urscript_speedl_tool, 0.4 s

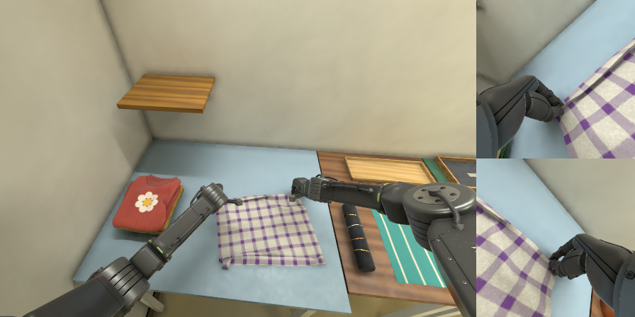R 222 692 472, -1 100 2, -10 -2 99, 0, tips 16 44 102, 19 51 108, 4 33 100, -11 39 103, -24 40 92. L -71 693 446, 0 100 2, 10 2 -99, 0, tips 13 -34 104, 18 -42 105, 4 -41 105, -11 -38 102, -23 -40 92. Base. Camera 706, 0 72 70, 100 0 0

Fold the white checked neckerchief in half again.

speedl(in_tool([0.001, 0.003, -0.022, -0.04, 0.00, 0.00]), a=5) # right
rq_move(255) # right
set_thumb([0.000, 0.002, -0.002]) # right
set_index([0.000, 0.000, 0.000]) # right
set_middle([0.000, -0.003, -0.001]) # right
set_ring([0.000, 0.000, 0.000]) # right
set_little([0.000, 0.000, 0.000]) # right
speedl(in_tool([0.000, 0.001, -0.021, 0.03, 0.01, 0.00]), a=5) # left
rq_move(255) # left
set_thumb([0.000, 0.000, 0.000]) # left
set_index([0.000, 0.000, 0.000]) # left
set_middle([0.000, 0.000, 0.000]) # left
set_ring([0.000, 0.000, 0.000]) # left
set_little([0.000, 0.000, 0.000]) # left
set_base([0.000, 0.000, 0.000])
